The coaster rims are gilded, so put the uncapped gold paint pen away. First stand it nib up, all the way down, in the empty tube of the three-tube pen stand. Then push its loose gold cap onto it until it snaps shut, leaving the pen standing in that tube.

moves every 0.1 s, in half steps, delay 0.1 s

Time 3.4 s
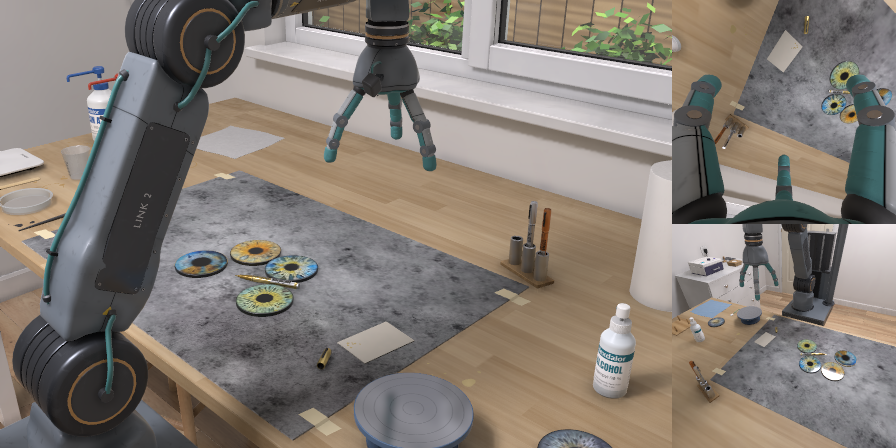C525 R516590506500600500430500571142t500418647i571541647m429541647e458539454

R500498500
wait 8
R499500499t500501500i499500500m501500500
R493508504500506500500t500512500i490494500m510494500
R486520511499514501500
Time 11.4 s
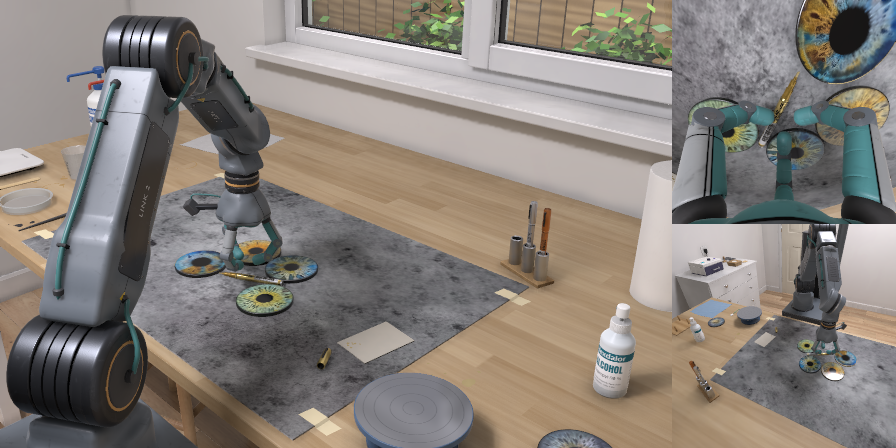C525 R455659549497600500539501592025t500479633i518510633m482511633e441551486

hold
R493500501
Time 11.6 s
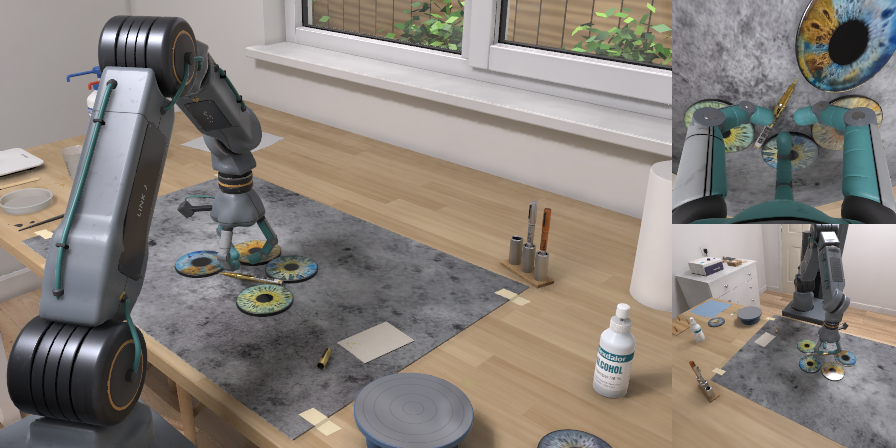C525 R453660550500600500535500594025t500479633i518510633m482511633e439551487

R499500499500498500500
hold
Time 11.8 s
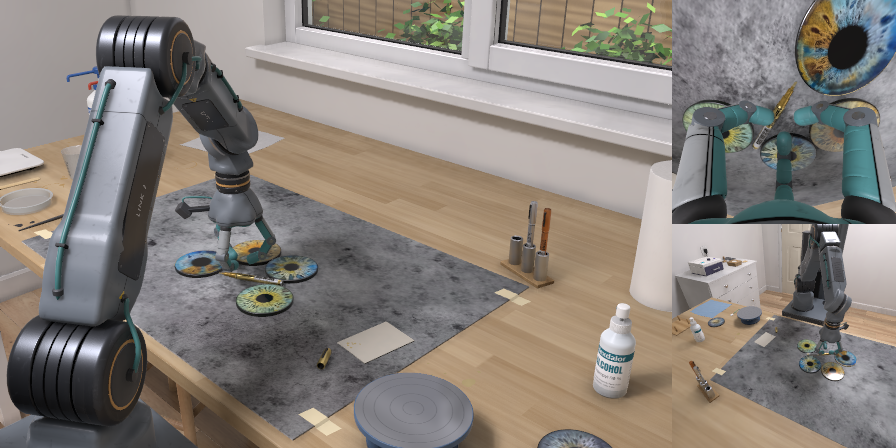C525 R453660550500600500534500594025t500479633i518510633m482511633e439552487

R501498499
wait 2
R500508497
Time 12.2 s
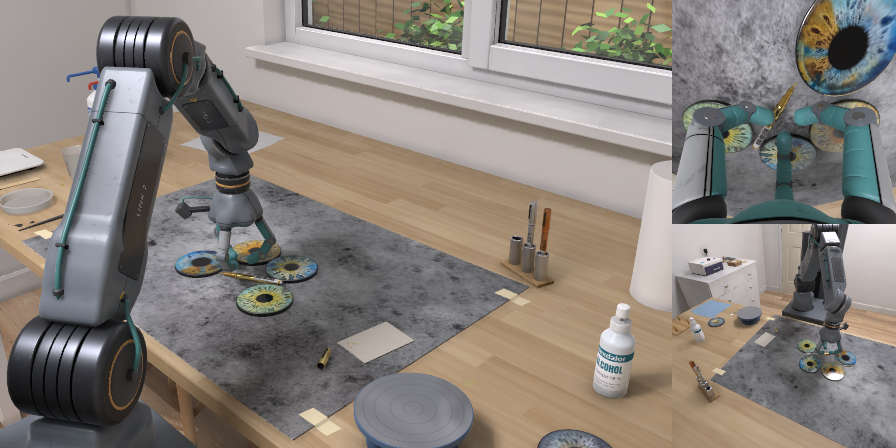C525 R453660550500600500534500594025t500479633i518510633m482511633e439552487

R500518497500498500500
R497526497
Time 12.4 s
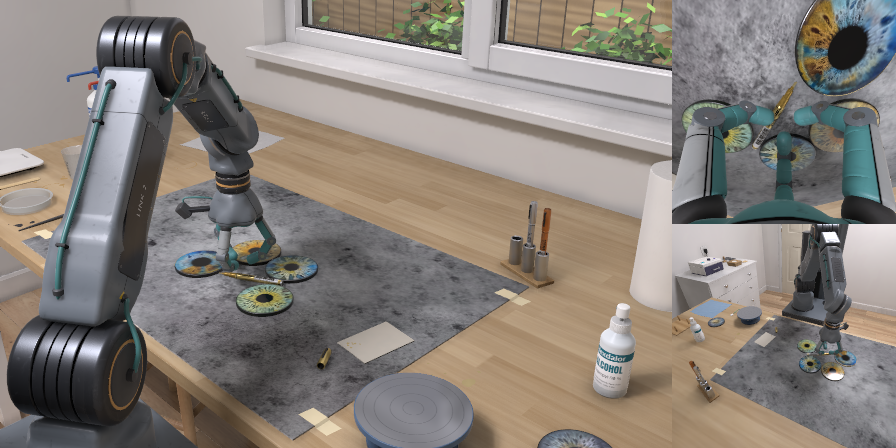C525 R453660550500600500534500594025t500479633i518510633m482511633e439552487

R499528499
R499526499
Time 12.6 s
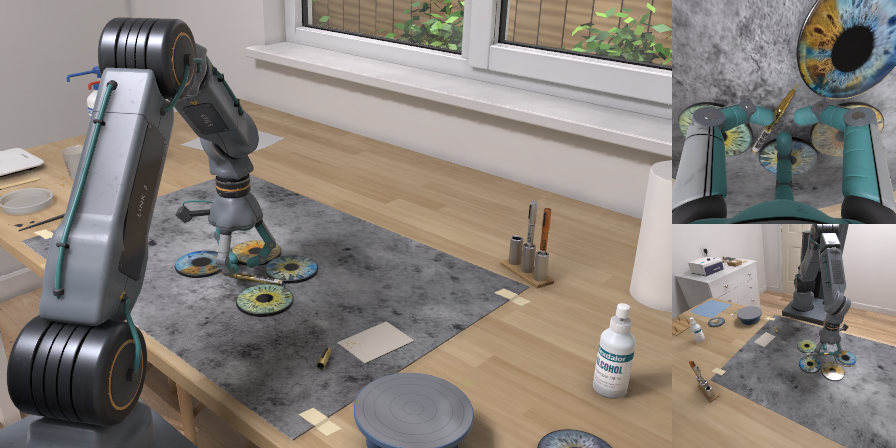C525 R453662550500600500533500594025t500479633i518510633m482511633e439552488

R501522499
R501516499
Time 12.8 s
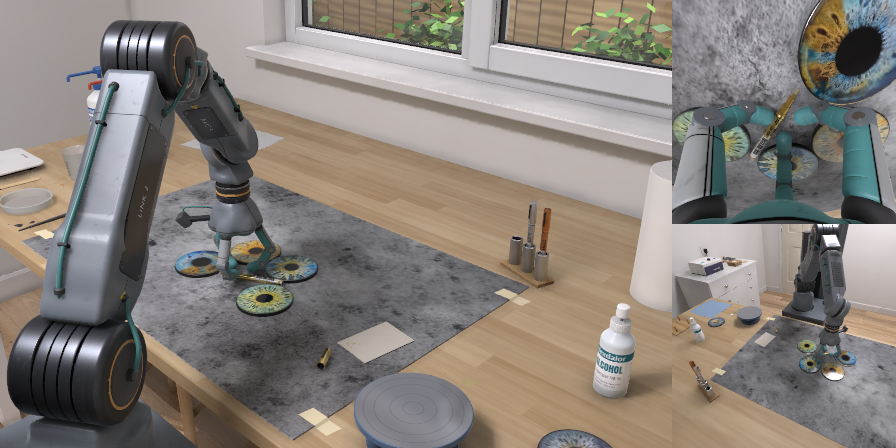C525 R453665550500600500533500594025t500479633i518510633m482511633e439554489

R501510499
R501506499
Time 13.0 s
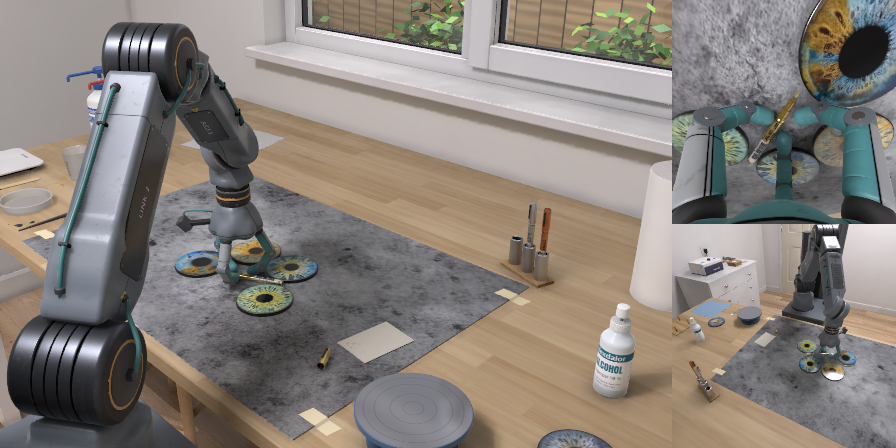C525 R453666550500600500533500594025t500479633i518510633m482511633e439554490

hold
hold
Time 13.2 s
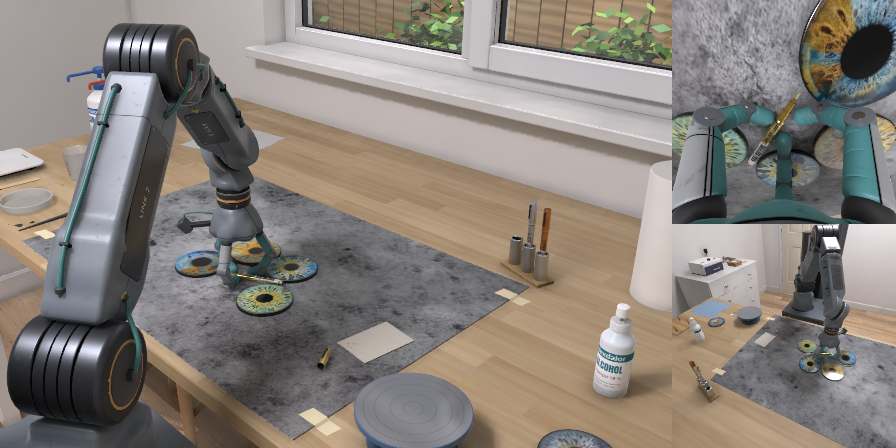C525 R453667550500600500533500594025t500479632i518510632m482510633e439554490

R500500497t500505500i496498500m504497500
R500498497
Rt500505500i496498500
